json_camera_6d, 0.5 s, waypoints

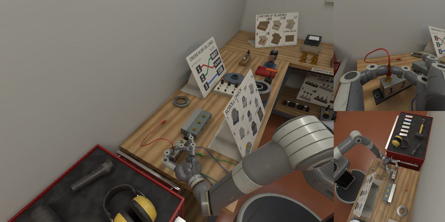R 28 173 861, -47 -57 68, 88 -34 33, 5, tips 0 -16 158, 30 94 176, 0 12 161, -30 94 177. Camera 783, -4 -75 -66
{"arm": {"position": [0.028, 0.173, 0.861], "rotation": [-0.042, -0.749, -0.661, 0.884, -0.337, 0.326], "gripper": 0.005, "thumb": [0.000, -0.016, 0.158], "index": [0.030, 0.094, 0.176], "middle": [0.000, 0.012, 0.161], "ring": [-0.030, 0.094, 0.177]}}

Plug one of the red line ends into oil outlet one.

{"arm": {"position": [0.028, 0.175, 0.863], "rotation": [-0.041, -0.750, -0.660, 0.883, -0.336, 0.327], "gripper": 0.000, "thumb": [0.000, 0.005, 0.145], "index": [0.030, 0.094, 0.177], "middle": [0.000, -0.023, 0.131], "ring": [-0.030, 0.094, 0.177]}}
